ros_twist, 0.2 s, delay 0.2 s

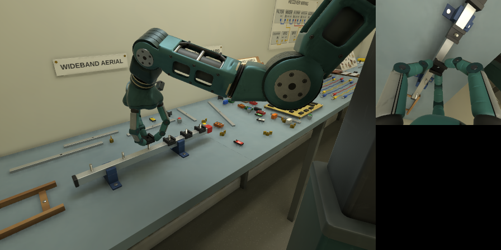R 79 475 90, 0 -1 -100, -49 -87 1, 28, tips 0 -21 151, 20 12 151, -19 11 152. Base. Camera -344 186 368, 84 34 -44, 37 -93 0

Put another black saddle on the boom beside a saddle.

twist: {linear: {x: 0.002, y: -0.001, z: -0.011}, angular: {x: 0.06, y: 0.00, z: 0.05}}
gripper: {position: 0.013}
thumb: {thumb_x: 0.000, thumb_y: 0.000, thumb_z: 0.000}
index: {index_x: 0.000, index_y: 0.000, index_z: 0.000}
middle: {middle_x: 0.000, middle_y: 0.000, middle_z: 0.000}
cmd_vel: {linear: {x: 0.000, y: 0.000}, angular: {z: 0.00}}
